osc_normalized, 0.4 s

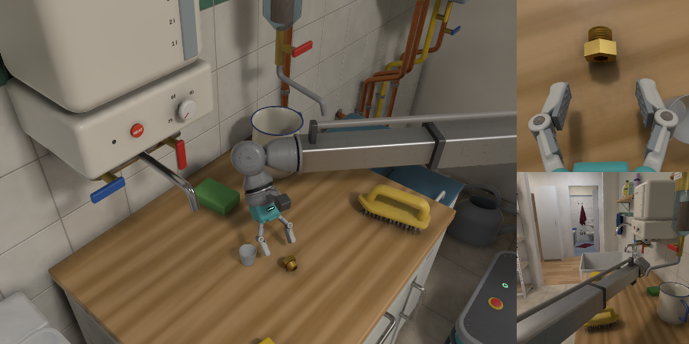R 615 773 890, -59 17 -79, 28 96 0, 51. Camera 246 1290 1613, 49 -59 -64, -76 -65 1

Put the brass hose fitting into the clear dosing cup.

[-0.129, 0.033, -0.039, -0.030, -0.079, -0.012, -0.31]
